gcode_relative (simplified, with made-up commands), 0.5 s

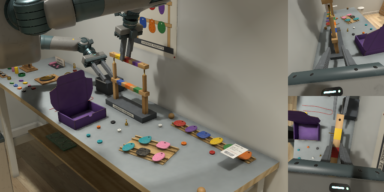R 582 78 272, -3 26 -97, 99 11 0, 25. L 565 231 127, 10 -86 -50, -99 -12 0, 42. Base. Camera -295 -1435 826, 50 77 -40, 83 -55 -2

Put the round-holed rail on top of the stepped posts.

T1 G91 G1 X-0.8 Y-0.4 Z-3.7 A-0.2 B-0.4 C0.0 S15.4
